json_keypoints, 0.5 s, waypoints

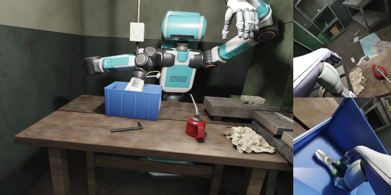R 423 -289 747, -26 -12 -96, 94 -28 -21, 42, tips 15 24 122, 24 79 123, 7 82 123, -8 29 64, -17 31 56. L 584 49 1083, 0 0 -100, -100 0 0, 93, tips 15 10 122, 21 -103 119, 4 -105 123, -13 -106 119, -28 -102 98. Camera 1205 -301 1036, -95 9 -29, 7 100 5
{"right": {"points": [453.3, -273.8, 862.1, 393.8, -279.9, 753.6, 451.6, -297.4, 740.5], "thumb": [15.1, 24.1, 121.8], "index": [24.4, 79.3, 122.9], "middle": [6.6, 82.4, 123.0], "ring": [-7.6, 28.9, 64.1], "little": [-16.7, 30.9, 56.4]}, "left": {"points": [584.1, 48.7, 1202.7, 527.4, 48.6, 1082.8, 640.5, 48.7, 1082.6], "thumb": [15.0, 9.7, 122.0], "index": [21.2, -103.4, 119.0], "middle": [4.0, -105.0, 122.9], "ring": [-12.5, -105.6, 119.4], "little": [-28.3, -101.5, 98.4]}}

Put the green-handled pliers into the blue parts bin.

{"right": {"points": [453.1, -273.9, 863.0, 391.9, -279.4, 754.8, 453.0, -297.9, 741.0], "thumb": [15.1, 21.9, 121.3], "index": [24.1, 81.8, 123.0], "middle": [6.7, 84.9, 123.2], "ring": [-8.1, 28.8, 64.5], "little": [-16.3, 30.8, 56.8]}, "left": {"points": [583.9, 48.6, 1202.8, 527.2, 48.5, 1082.9, 640.3, 48.7, 1082.7]}}
